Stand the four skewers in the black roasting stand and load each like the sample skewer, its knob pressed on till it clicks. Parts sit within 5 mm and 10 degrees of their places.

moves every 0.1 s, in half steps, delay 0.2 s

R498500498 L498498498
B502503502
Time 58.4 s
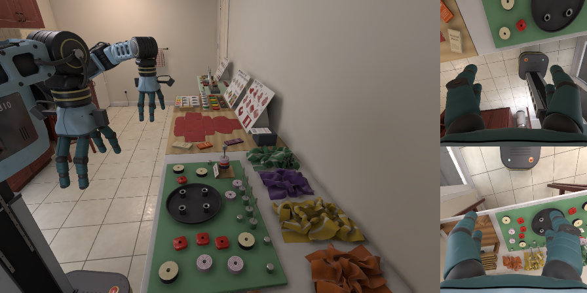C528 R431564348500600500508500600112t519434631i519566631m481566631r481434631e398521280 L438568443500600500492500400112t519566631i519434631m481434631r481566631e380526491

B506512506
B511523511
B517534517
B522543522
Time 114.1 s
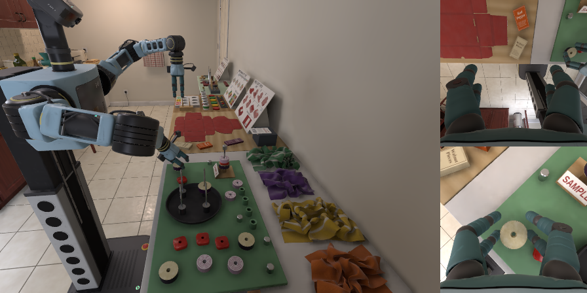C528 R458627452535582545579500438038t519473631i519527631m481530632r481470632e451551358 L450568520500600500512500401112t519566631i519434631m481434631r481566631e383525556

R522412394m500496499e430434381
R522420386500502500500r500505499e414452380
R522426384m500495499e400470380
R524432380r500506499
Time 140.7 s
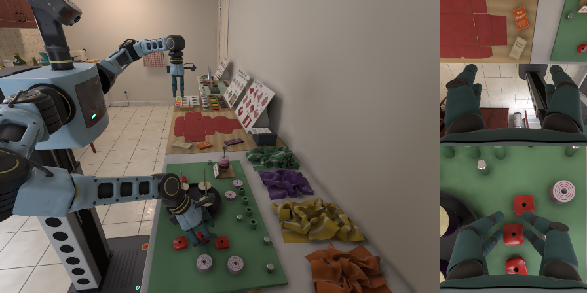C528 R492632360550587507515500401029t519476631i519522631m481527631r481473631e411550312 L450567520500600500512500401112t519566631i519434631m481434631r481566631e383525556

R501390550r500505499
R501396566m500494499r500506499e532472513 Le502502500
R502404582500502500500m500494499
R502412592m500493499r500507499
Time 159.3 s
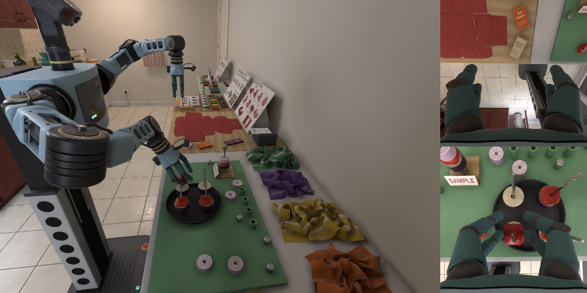C528 R470618407550587505511500401032t519476631i519524631m481525631r481474631e437549331 L450567520500600500512500401112t519566631i519434631m481434631r481566631e384525556

R498506498r500515496
hold
hold
Rt500488500i500511500m500496498r500503498
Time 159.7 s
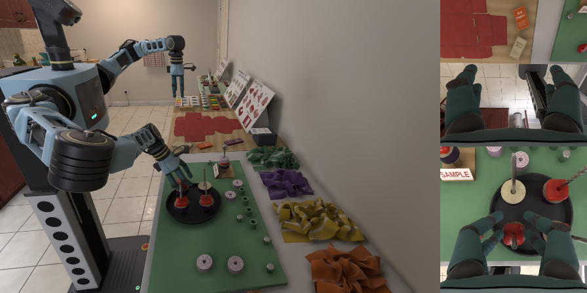C528 R470622407550587506512500401032t519476631i519524631m481525631r481475631e437551332 L450567520500600500512500401112t519566631i519434631m481434631r481566631e384525556

Rm500498498r500501498
Rm500500498r500500498
Ri500505500m500501499r500499499
Rm500503500r500498500
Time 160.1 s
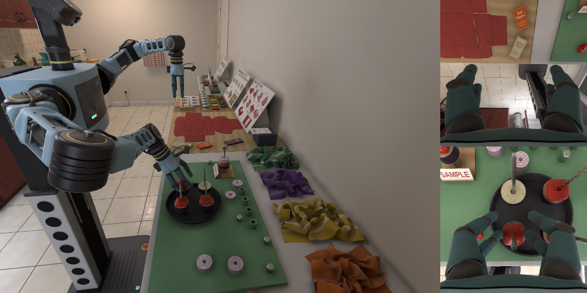C528 R470622407550587506512500401050t519466631i519532631m481526630r481473630e437551332 L450567520500600500512500401112t519566631i519434631m481434631r481566631e384525556

R498496500m500504500r500497500
R498482500m500505500r500495501
R498460500m500506501r500494501
R498426498r500495501
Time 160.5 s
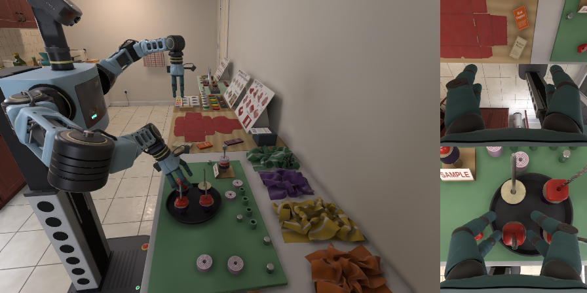C528 R470622407550587506512500401055t519465631i519535631m481530630r481471630e437551332 L450567520500600500512500401112t519566631i519434631m481434631r481566631e384525556

R498400498
R498392504500494502500
R496400514500488502500m500501500e494452496
R491428540500480504500
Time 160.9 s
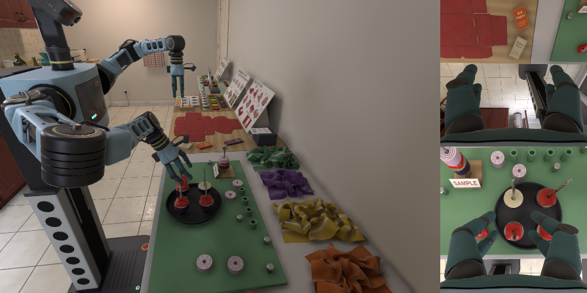C528 R470610407550586506512500401055t519465631i519535631m481534631r481466631e436547330 L450567520500600500512500401112t519566631i519434631m481434631r481566631e384525556

R485462570498474506500
R482506592498472506500
R482544602498470506500
R482578594500470506500
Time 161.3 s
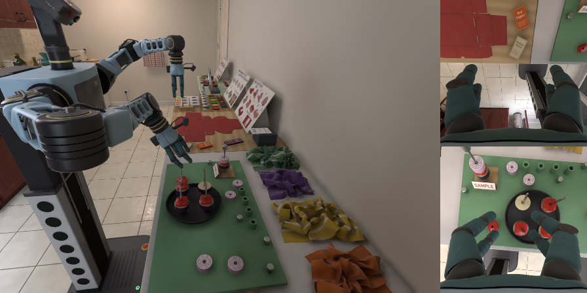C528 R468599415547588511523500403055t519465631i519535631m481535631r481465631e437541332 L450567520500600500512500401112t519566631i519434631m481434631r481566631e384525556

R483600578500470506500e539544569
R485614556500470504500e527548554 Le502498498
R489616538500472504500
R492600520500480502500
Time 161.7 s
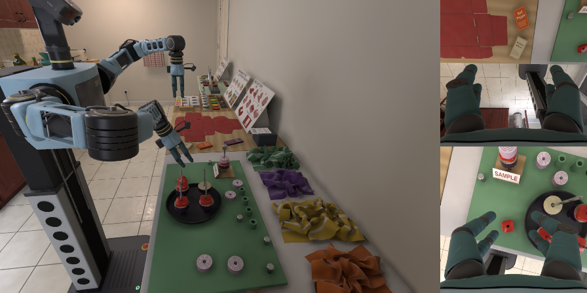C528 R466612431541590517539500408055t519465631i519535631m481535631r481465631e446545345 L450568520500600500512500401112t519566631i519434631m481434631r481566631e384525556

R494576508500486502500
R496546500
hold
hold
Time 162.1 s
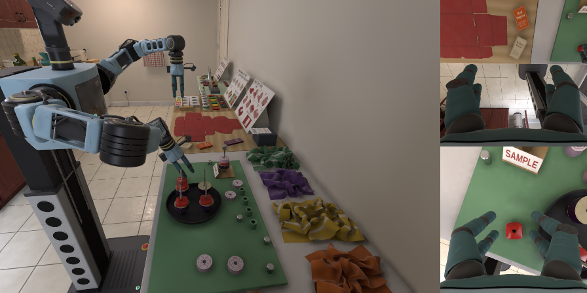C528 R465628435537591521549500413055t519465631i519535631m481535631r481465631e448552351 L450567520500600500512500401112t519566631i519434631m481434631r481566631e383525556

hold
hold
R498500498
hold
R498500498
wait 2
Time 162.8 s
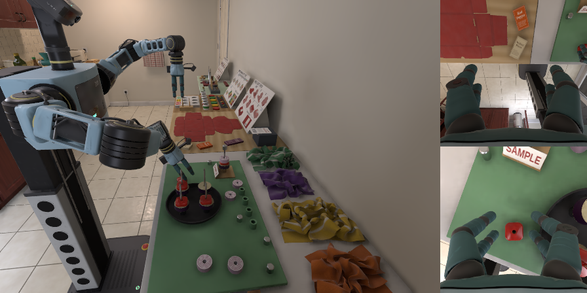C528 R465630435537591521550500413055t519465631i519535631m481535631r481465631e448554351 L450567520500600500512500401112t519566631i519434631m481434631r481566631e383525556

R498518496500502500500t500511500i500489500m500489500r500511500
R498534496t500504500i500495500m500495500r500505500
R498538496500502500500t500503500
R498532498t500505500i500495500m500495500r500505500
R498518498
Ri500495500m500495500
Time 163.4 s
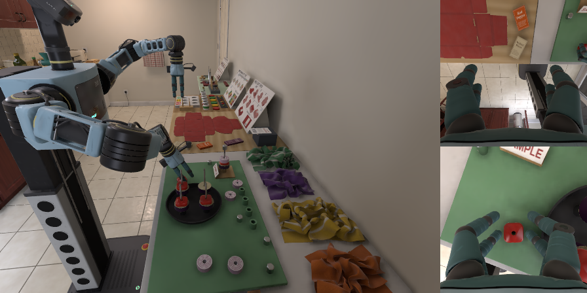C528 R465634434537591521549500413044t519470631i519530631m481530631r481471631e448556352 L450567520500600500512500401112t519566631i519434631m481434631r481566631e383525556

Rt500503499i500495499m500494499r500506499
Rt500507497i500489496m500487496r500513496
Rt500500499i500499500m500496500r500503500
Rt500498501i500502501r500503500
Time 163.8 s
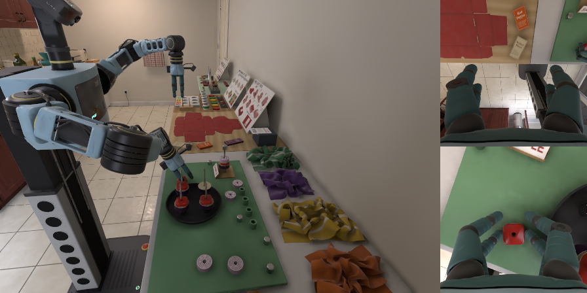C528 R465636434537591521549500413033t519476631i519525631m481527631r481473631e448557352 L450567520500600500512500401112t519566631i519434631m481434631r481566631e383525556

R498490498r500503500
R498474498500502500500m500496500r500504500
R502448496500504500500m500495499r500505499
R506418492500508500500m500494499r500506499
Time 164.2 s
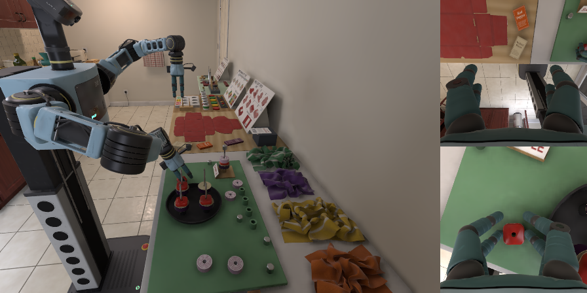C528 R465636434537591521549500413031t519476631i519523631m481527632r481473632e448557352 L450567520500600500512500401112t519566631i519434631m481434631r481566631e383525556

R516400482500512500500
R529392469500520500500m500493499r500506499e491442468
R545396453500526500500r500507499e483444462
R561404441500528500500m500493498e479448460
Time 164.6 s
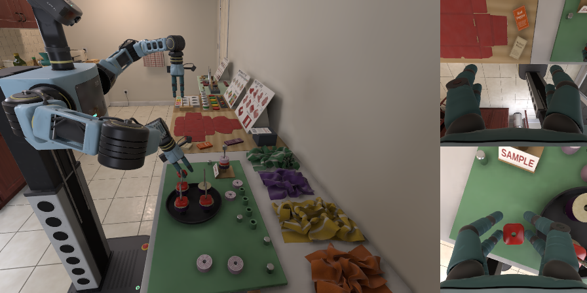C528 R466625433538591519546500411032t519476631i519523631m481526632r481473632e448552349 L450567520500600500512500401112t519566631i519434631m481434631r481566631e383525556

R571416433500530500500m500493498r500508498
R579426427500530500500m500492498
R577440425500530500500r500509498
R575454427500530500500r500509498
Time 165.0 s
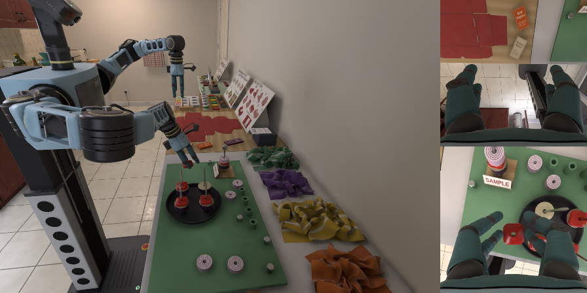C528 R475608424540591514532500405032t519476631i519523631m481526632r481473632e444543342 L450567520500600500512500401112t519566631i519434631m481434631r481566631e383525556

R559474439500526500500m500491498
R541492457498518498500r500510498
R522504476498510498500r500510497
Rm500490498
